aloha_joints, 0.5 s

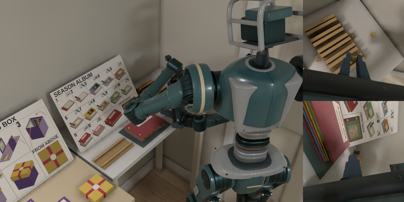R joints 33 -11 -99 77 -47 -53 1, 341 282 57, 72 67 -18, 13 13 98, 0. L joints 30 42 -38 116 -148 83 40, 499 213 106, 53 -5 -84, -10 -100 0, 15. Torso joints 475. Base. Camera -952 529 1155, 78 -11 -62, -15 -99 0
[0.521, 0.734, -0.667, 2.022, -2.580, 1.455, 0.701, 0.13, 0.581, -0.184, -1.736, 1.351, -0.829, -0.929, 0.012, 0.00, 0.475, 0.000, 0.000, 0.000]

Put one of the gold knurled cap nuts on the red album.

[0.521, 0.733, -0.667, 2.019, -2.580, 1.453, 0.699, 0.00, 0.582, -0.185, -1.735, 1.348, -0.828, -0.927, 0.012, 0.00, 0.475, -0.015, -0.016, 0.121]
